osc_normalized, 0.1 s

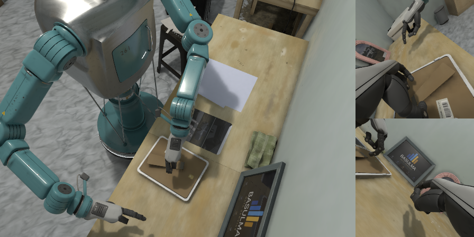R 475 -482 55, 38 11 -92, 88 26 40, 0, tips 33 78 94, 28 110 121, 6 40 64. L 487 -233 50, 0 -1 -100, -39 92 -1, 38, tips 16 -11 115, 15 -85 117, 6 -43 75. Camera 683 -482 942, -27 40 -88, 83 56 -1

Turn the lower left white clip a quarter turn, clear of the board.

[-0.036, 0.112, 0.002, -0.005, 0.007, 0.028, 1.00, 0.000, 0.000, 0.000, 0.000, 0.000, 0.000, 0.000, 0.000, 0.000, -0.007, 0.106, 0.010, -0.049, -0.017, -0.036, -0.24, 0.016, 0.039, 0.005, 0.005, -0.028, 0.008, 0.000, 0.000, 0.000]
